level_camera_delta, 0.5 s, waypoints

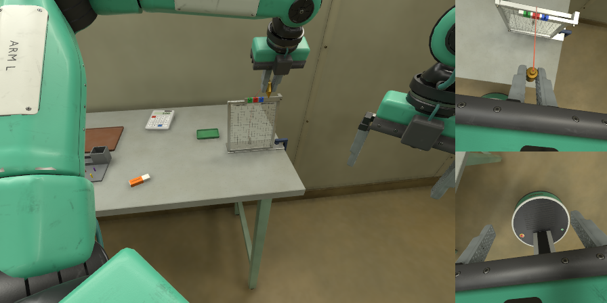R 267 256 270, 0 100 0, 79 0 -61, 110. L 102 223 546, -6 91 40, 99 1 12, 15. Camera 524, 0 62 79, 100 0 0

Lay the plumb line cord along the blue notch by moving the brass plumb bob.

R501500500500500500500 L531460559494500500485
